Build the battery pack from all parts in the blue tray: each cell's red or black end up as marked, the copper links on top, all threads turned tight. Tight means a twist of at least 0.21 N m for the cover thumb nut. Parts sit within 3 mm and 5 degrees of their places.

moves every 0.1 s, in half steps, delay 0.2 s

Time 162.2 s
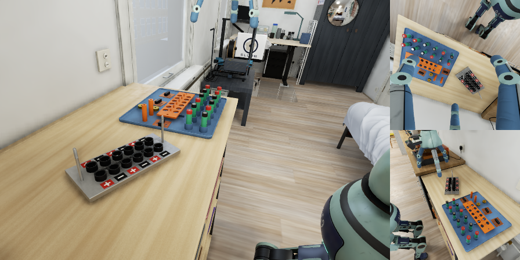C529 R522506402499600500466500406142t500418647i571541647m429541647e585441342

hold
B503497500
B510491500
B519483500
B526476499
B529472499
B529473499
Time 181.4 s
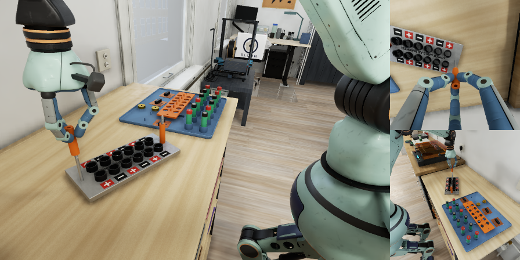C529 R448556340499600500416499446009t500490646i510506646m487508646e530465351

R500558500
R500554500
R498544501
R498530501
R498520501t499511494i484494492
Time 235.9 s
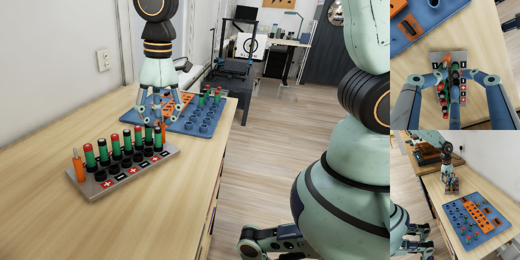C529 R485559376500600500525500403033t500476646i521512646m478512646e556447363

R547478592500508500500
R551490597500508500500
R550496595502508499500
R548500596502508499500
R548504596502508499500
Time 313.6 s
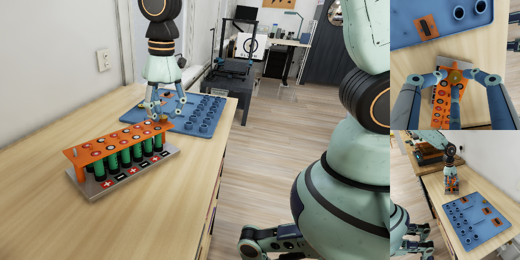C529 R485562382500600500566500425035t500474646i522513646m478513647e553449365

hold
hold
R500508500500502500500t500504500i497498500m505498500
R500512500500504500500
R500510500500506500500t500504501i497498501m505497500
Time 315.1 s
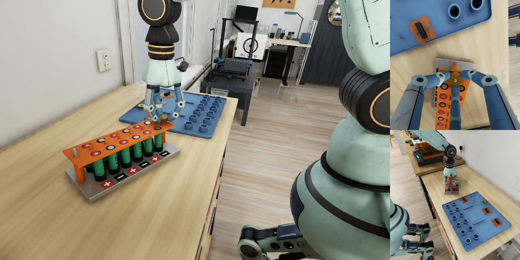C529 R485565382500600500527500404023t500480646i518510646m484510647e552450365

R502498499500606500500t500512494i484493492m515489491
R502498499500606500500
R500498500500608500500
R500498500502606499500
R500498500502606499500
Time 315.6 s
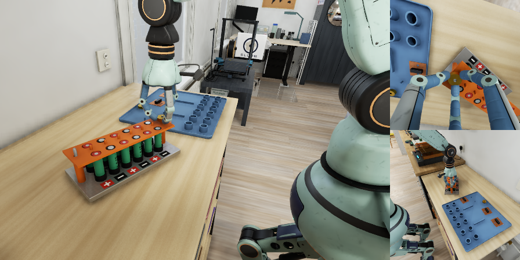C529 R485565382500600500425500434022t500481646i517509646m484510646e552450365

R500498500500606500500
R500498500500608500500
R500498500500606500500
R500498500500606500500
R500498500501606502500
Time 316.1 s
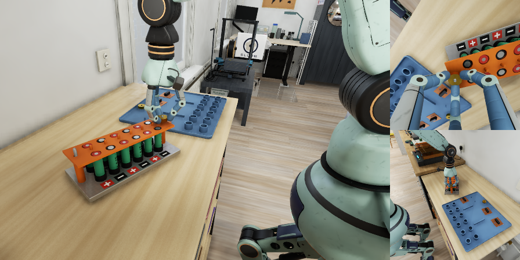C529 R485565382500600500402500519022t500481646i517509646m484510646e552450365

R499498498501606502500
R499498498500606500500
R500498500500608500500
R500498500500606500500
R500498500500606500500
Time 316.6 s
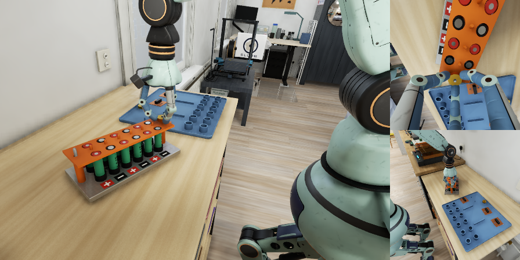C529 R485565382500600500464500593022t500481646i517509646m484510646e553450365

R498498501500606500500
R498498501500606500500
R500498500500608500500t500512495i485495493m515488491
R500498500502608499500
R498498501502606499500
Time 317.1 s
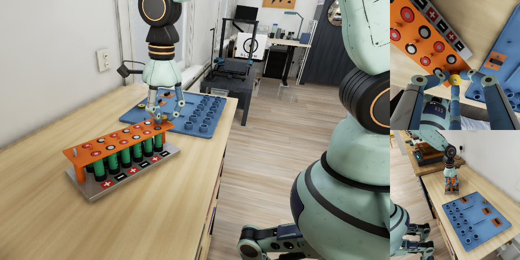C529 R485565382500600499567500574022t500481646i517509646m484510646e552450365

R498498501501604502500
R500498500501586502500
R500498500500560500500
R500498500500532500500t500510495i488495494m513490492
Rt500508497i490496496m511491494
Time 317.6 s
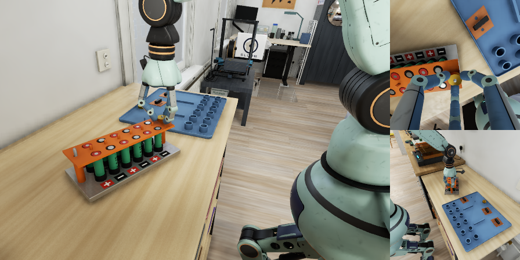C529 R485565382500600500600500504022t500481646i517510646m484509646e553450365

hold
Rm511492494
hold
hold
R501500502500496500500t500504498i495498498m506496497
R501498502500492500500t500500499i499500500m500499500
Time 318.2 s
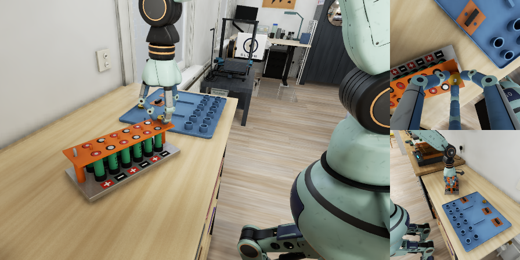C529 R485565381499600500600501495023t500480646i517510646m484509646e553450365

R500492500500480500500t500498500i502501500m498501500
R500486500500464500500t500496500i504502500m497502500
R500488500500434500500t500496500m497502499
R500496500499408498500m497502500
R500500500499396498500i502501500
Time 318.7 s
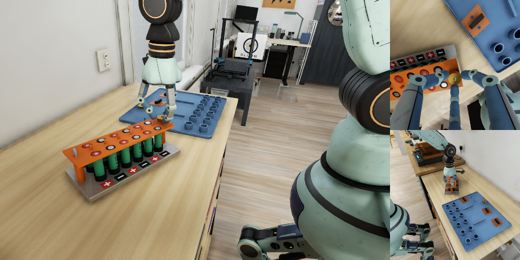C529 R485563382499600500598501518029t500477646i520512646m481511647e554449365

R500502500500392500500
R500502500500394500500m499501500
R500500500500392500500
R500500500498392501500
R500500500498390501500
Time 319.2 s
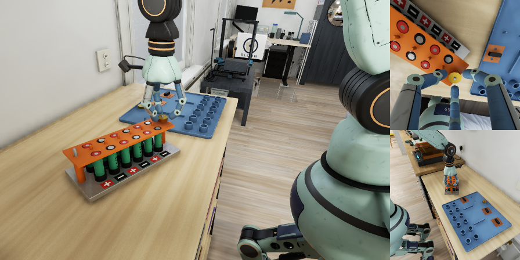C529 R485563382500600500539500592035t500475646i522513646m478512647e553449365

R500500500500392500500
R500500500500394500500
R500500500500392500500
R500500500500394500500
R500500500500392500500
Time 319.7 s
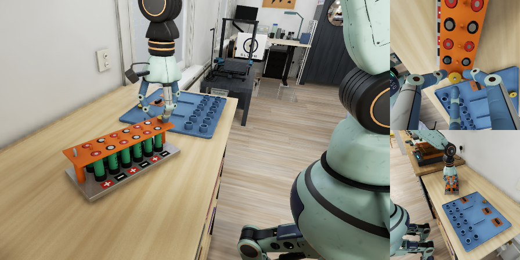C529 R485563382500600500434500575035t500475646i522513646m478513647e554449365

R500500500500392500500
R500500500500390500500
R500500500500392500500
R500500500500392500500
R500500500500392500500
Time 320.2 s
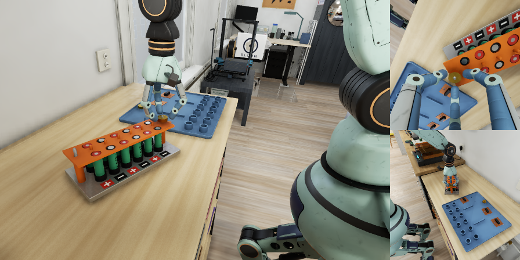C529 R485563382499600500400499492035t500475646i522513646m478513647e554449365

R500500500500392500500
R500500500500392500500
R500500500500392500500
R500500500500392500500
R500500500500392500500
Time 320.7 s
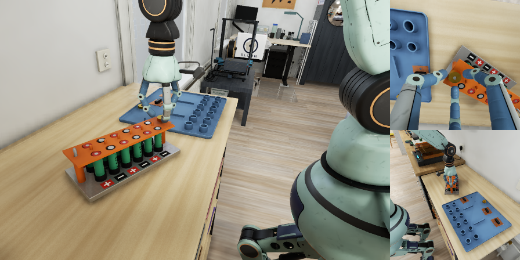C529 R485563382499600500455499411035t500475646i522513646m478513647e554449365

R500500500500392500500
R500500500500392500500
R500500500500394500500
R500500500500414500500
R500500500500440500500
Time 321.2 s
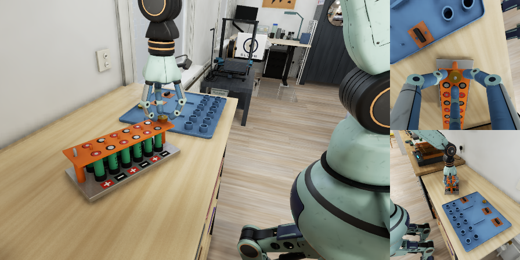C529 R485563382500600499552500415035t500475646i522513646m478513647e553449365

R500500500500468500500
hold
hold
R500508500t500504500i496497500m504498500
R500514500500504500500
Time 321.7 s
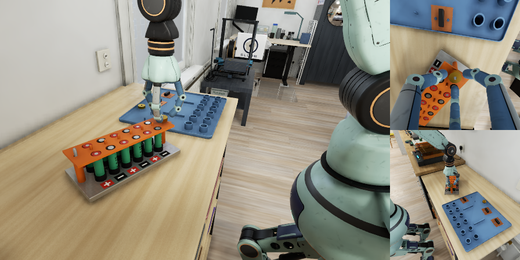C529 R485563382500600500580500440035t500475646i522513646m478513647e553449365

R500510500500506500500t500504500i496498500m504498500
R500504500501506502500t500504500i496498500m504497500
R500500500501506502500t500502500i497498499m503498499
R500500500500510500500t500505498i493496497m507496497
R500500500500522500500t500508496i489494494m511494494
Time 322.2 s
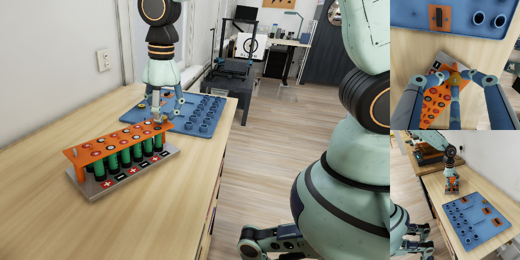C529 R485565382499600500577500437025t500480647i518510647m482510647e553450365

R500500500500540500500t500508496i489494494
R500500500500568500500i489495494
R500498500500594500500m510493495
R500498500500606500500t500508496i488495494m510493494
R500498500500606500500t500510495i486494493m512492493
